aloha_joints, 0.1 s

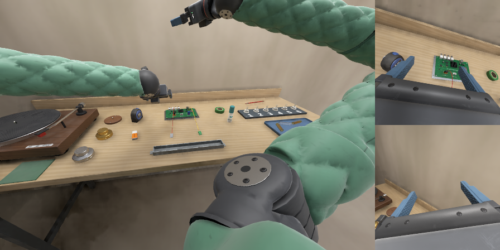R joints 57 125 -21 132 63 -43 -138, 492 -586 1316, 96 -27 -7, -22 -89 39, 110. L joints 115 -7 -97 101 55 -50 -94, 589 -485 998, 52 -66 -54, -75 -65 8, 110. Torso joints 446. Camera 109 -79 1226, 50 -68 -54, -81 -59 0
[2.007, -0.117, -1.689, 1.760, 0.952, -0.880, -1.647, 1.00, 0.988, 2.185, -0.368, 2.309, 1.106, -0.758, -2.413, 1.00, 0.446]

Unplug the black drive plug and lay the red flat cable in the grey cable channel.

[2.035, -0.175, -1.717, 1.727, 0.967, -0.888, -1.613, 1.00, 0.987, 2.184, -0.366, 2.309, 1.107, -0.758, -2.414, 1.00, 0.446]
